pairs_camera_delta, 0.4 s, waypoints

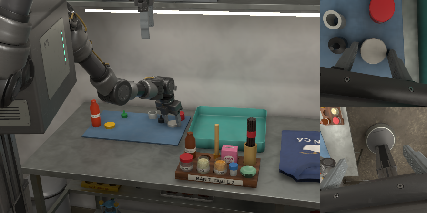R -33 -210 1274, 5 91 42, -8 42 -90, 110. L 57 70 2157, 20 78 60, 80 22 -56, 59. Base. Camera 1004, -5 -90 -42

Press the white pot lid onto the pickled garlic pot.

R: position x=+0 y=+0 z=+0 | L: position x=+0 y=+1 z=+0 grip=-18 | base forward=+0 left=+0 turn_left=+0.0
